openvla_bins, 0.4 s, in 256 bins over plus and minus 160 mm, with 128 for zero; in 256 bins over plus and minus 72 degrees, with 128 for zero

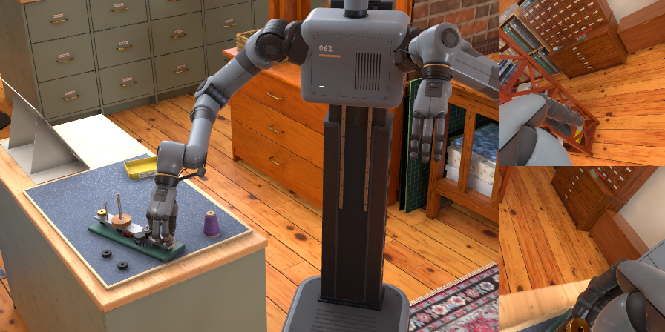R -220 189 1898, 4 89 46, -30 45 -84, 24, tips 18 27 123, 25 67 124, 6 68 124, -13 42 57. L 372 -49 1510, 4 89 45, 28 -45 85, 96, tips 17 13 122, 29 -106 123, 6 -107 125, -18 -107 121. Base. Camera 1094, -3 -89 -45

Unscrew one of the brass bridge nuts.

128 128 128 131 207 168 63 128 127 127 128 128 128 128 128 128 128 128 128 128 128 128 128 128 128 255 128 128 128 128 128 128 128 128 128 128 128 128 128 128 128
